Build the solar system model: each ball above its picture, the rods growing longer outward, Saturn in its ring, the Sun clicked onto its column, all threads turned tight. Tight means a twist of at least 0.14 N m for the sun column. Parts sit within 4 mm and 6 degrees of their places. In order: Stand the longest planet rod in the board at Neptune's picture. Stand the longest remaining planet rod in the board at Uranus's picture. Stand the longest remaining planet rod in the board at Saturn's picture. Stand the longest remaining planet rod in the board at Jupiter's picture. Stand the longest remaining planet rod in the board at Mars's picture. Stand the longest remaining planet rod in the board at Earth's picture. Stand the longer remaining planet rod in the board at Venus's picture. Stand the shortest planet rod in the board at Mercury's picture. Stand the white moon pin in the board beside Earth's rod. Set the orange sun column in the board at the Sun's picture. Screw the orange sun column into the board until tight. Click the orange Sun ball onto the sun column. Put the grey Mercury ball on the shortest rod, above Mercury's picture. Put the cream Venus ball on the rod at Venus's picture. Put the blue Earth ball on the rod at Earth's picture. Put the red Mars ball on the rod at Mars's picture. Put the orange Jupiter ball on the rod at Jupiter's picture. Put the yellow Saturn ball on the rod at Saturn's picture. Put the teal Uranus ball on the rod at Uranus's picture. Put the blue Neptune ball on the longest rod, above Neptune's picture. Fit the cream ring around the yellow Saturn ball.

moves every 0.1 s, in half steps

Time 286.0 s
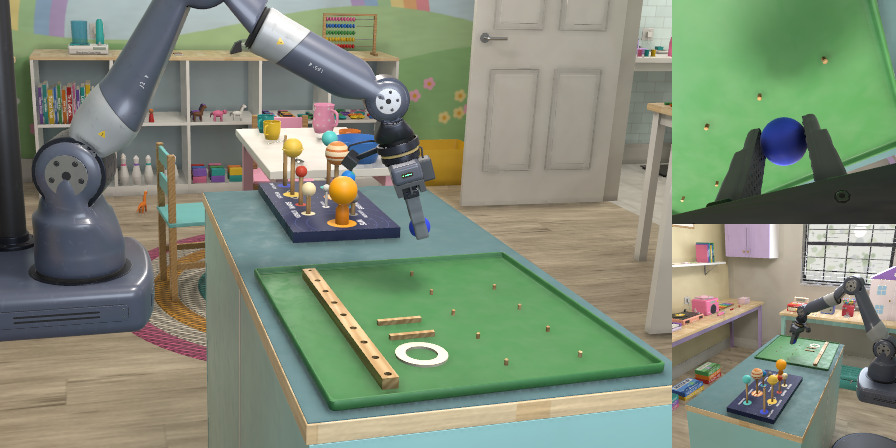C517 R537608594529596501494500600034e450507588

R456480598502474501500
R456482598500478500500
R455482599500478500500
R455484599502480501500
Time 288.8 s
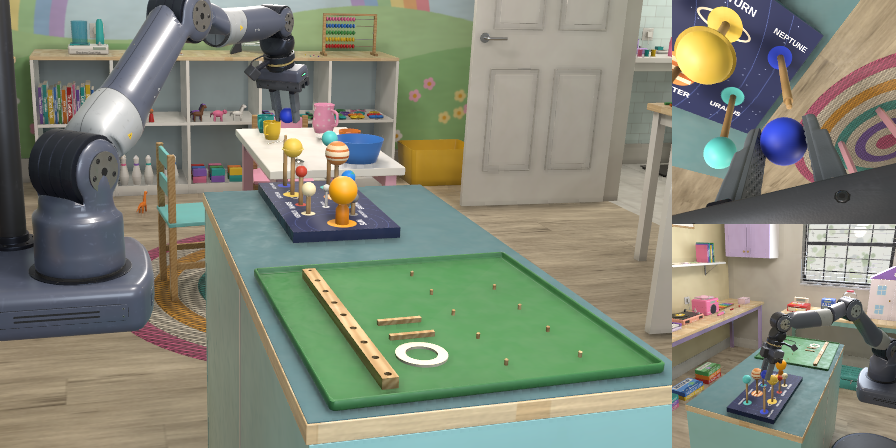C517 R474589741512596525410500543034e430525649

R490524520
R498514503
R499504497
hold
hold
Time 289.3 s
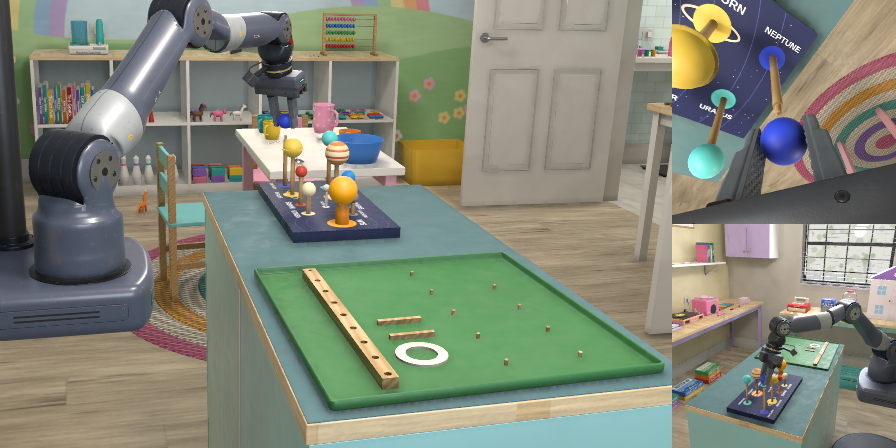C517 R473592742512596526410500543034e429528651

hold
hold
R501498496
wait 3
R499500497
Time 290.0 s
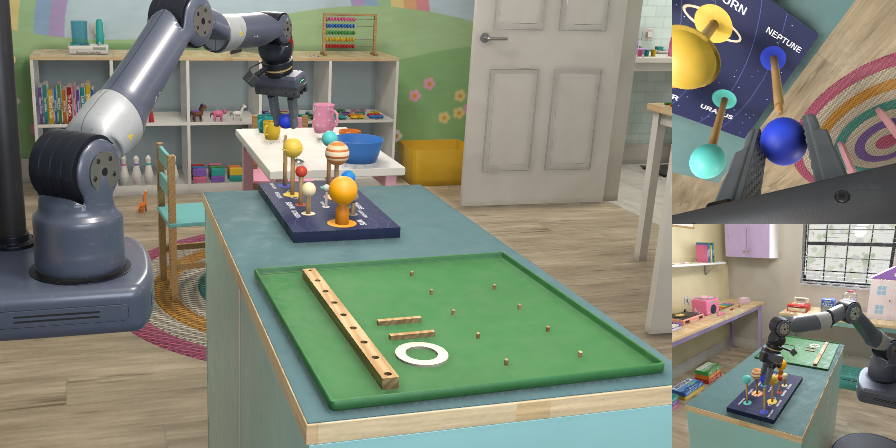C517 R473592742512596526410500543034e429527651

R499504497
R499506497
R499506497
R498506496
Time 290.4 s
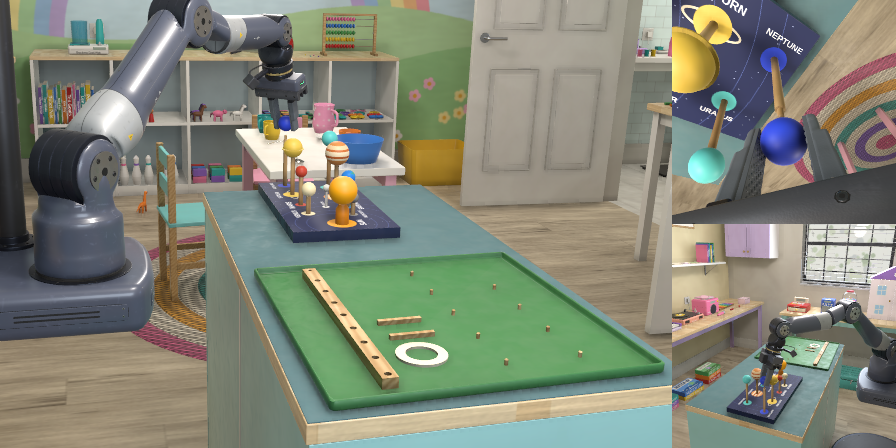C517 R473594742512596526410500543034e430528651

R498508496
R499508497
R499508497
R499508497
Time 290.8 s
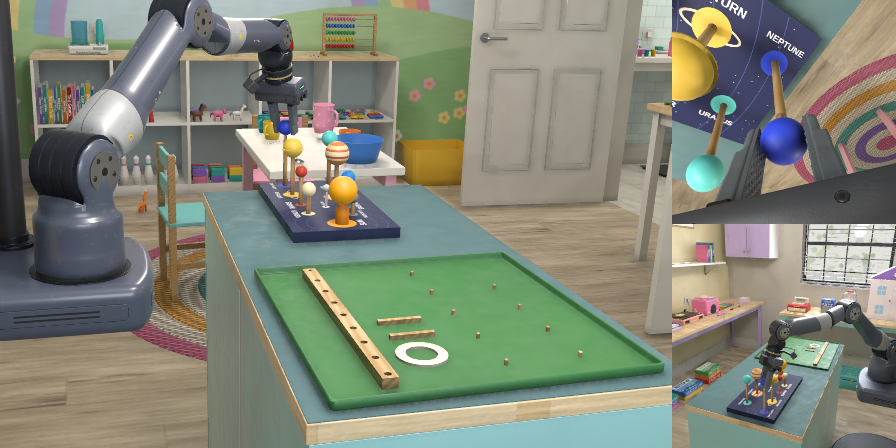C517 R473596742512596526410500543034e430528651

R499508497
R499508497
R499508497
R498506499
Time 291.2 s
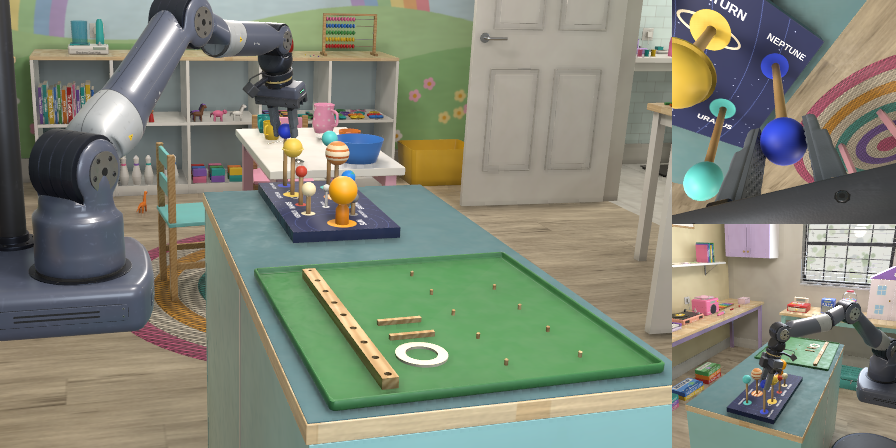C517 R473598742512596526410500543034e430528651

hold
hold
hold
R499498497500500500515
hold
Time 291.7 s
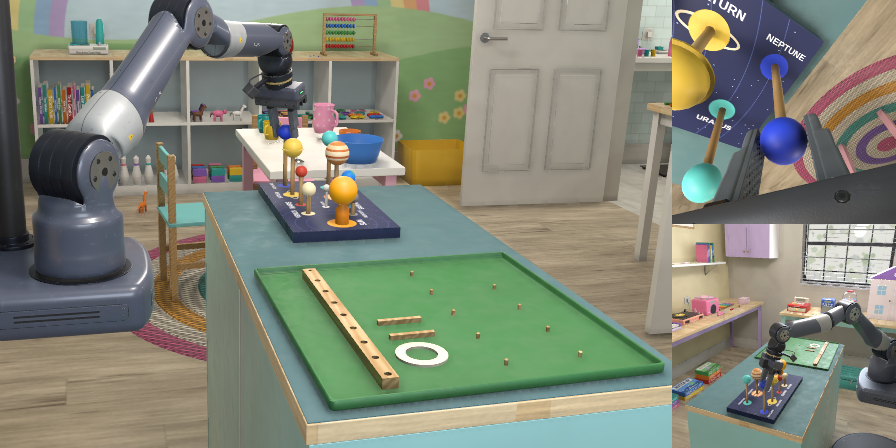C517 R473599742512596526410500543041e430528651

hold
hold
R499492497
R499484497
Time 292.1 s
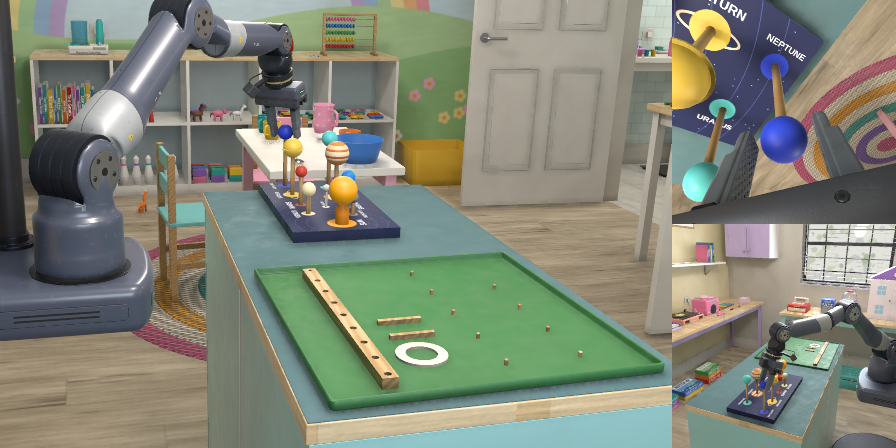C517 R473598742512596526410500543049e430528651

R499472497
R499460497
R502458487
R507464467
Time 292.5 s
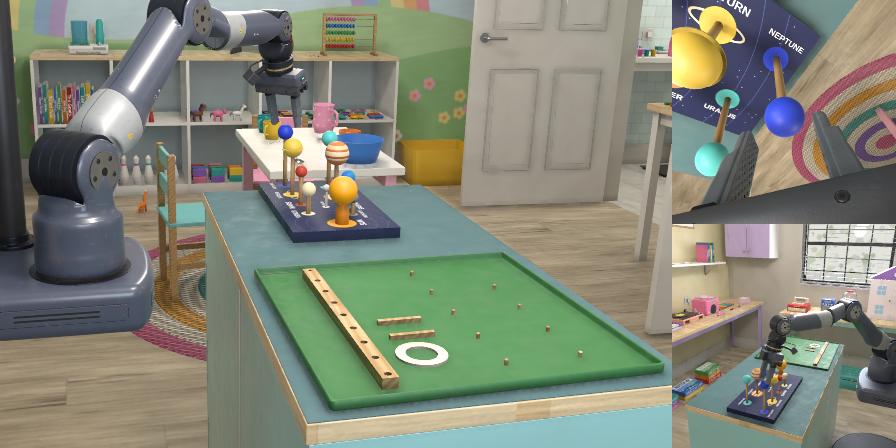C517 R474590740512596526410500543049e429526650

R515476443500502500500
R523490424500506500500
R526500416497516501504
R523506420496526502500
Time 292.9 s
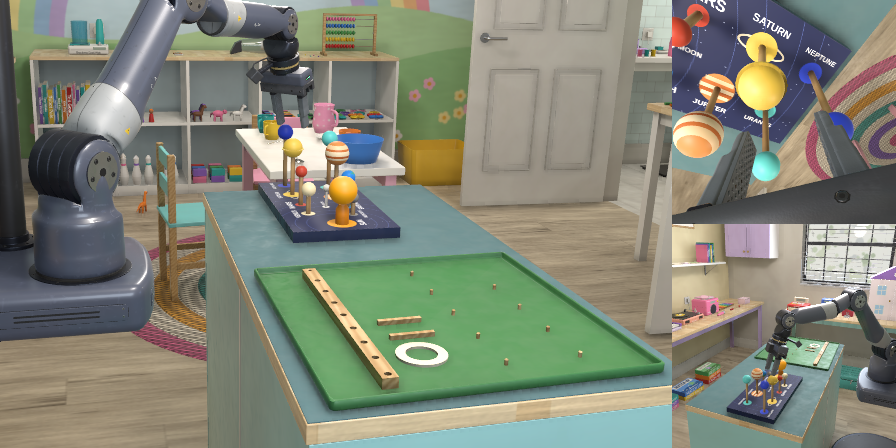C517 R478589724514596524414500551053e429516640

R524508415495532504500
R527512403495528504500
R531514394496524502504
R531514389496524502500
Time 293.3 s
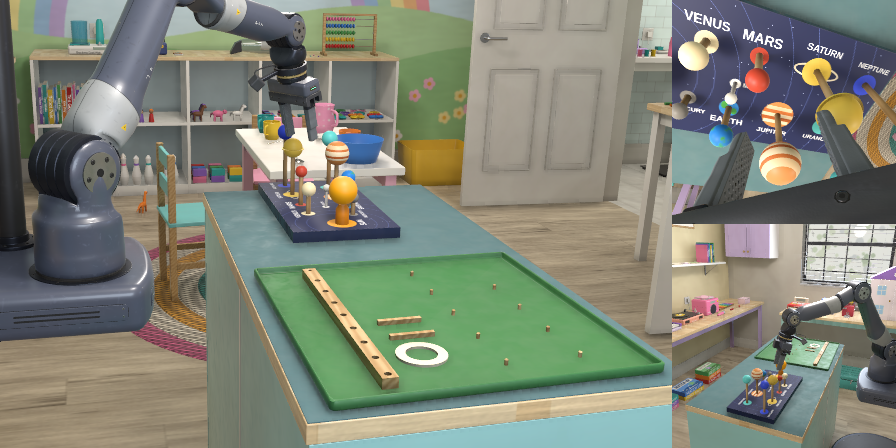C517 R484592703516597518426499567057e428508629

R531514389496526502500
R533514390496524502500
R532514392496524502504
R530514391497524505500
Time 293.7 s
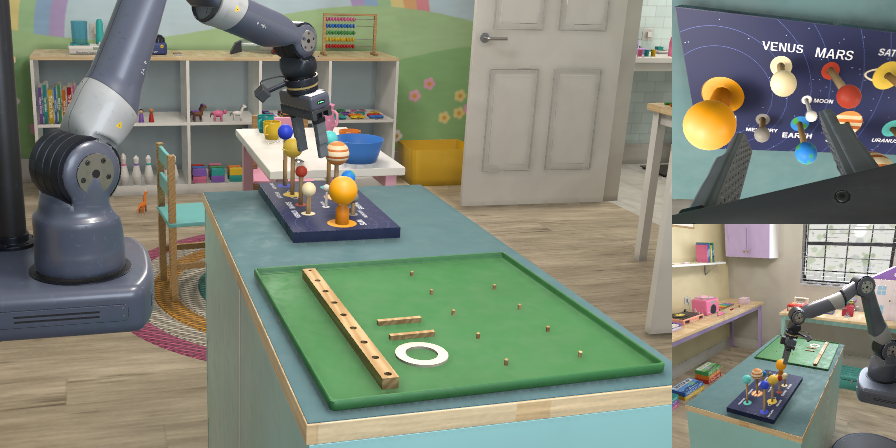C517 R491595679516598513440500580061e428503618

R530516391497524505500
R532516392496524502500
R530514391496524502504
R530514391498524503500
